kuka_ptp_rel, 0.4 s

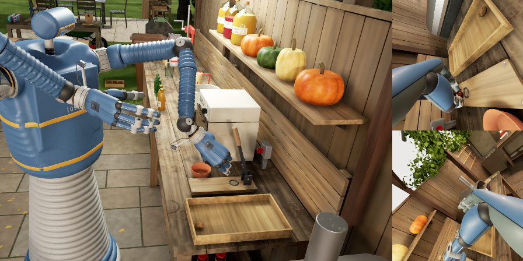R joints 143 29 39 141 7 61 43, 628 -17 519, 49 86 -15, 86 -51 -10, 154, tips 26 -17 196, 37 167 199, 7 168 200, -22 168 194. L joints 110 30 35 99 40 56 -113, 787 382 104, 16 63 -76, -95 30 5, 10, tips 27 -50 198, 29 -99 200, 11 -72 101, -19 -69 89. Torso joints 387. Camera 1444 -928 1018, -48 76 -44, 82 57 7

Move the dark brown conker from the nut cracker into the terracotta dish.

R: PTP_REL {A1 -0.12, A2 0.03, A3 -0.06, A4 -0.23, A5 -0.10, A6 -0.22, A7 0.00}
L: PTP_REL {A1 4.80, A2 15.13, A3 -1.45, A4 13.87, A5 -5.77, A6 -5.21, A7 2.65}
L: GRIP(0.0)
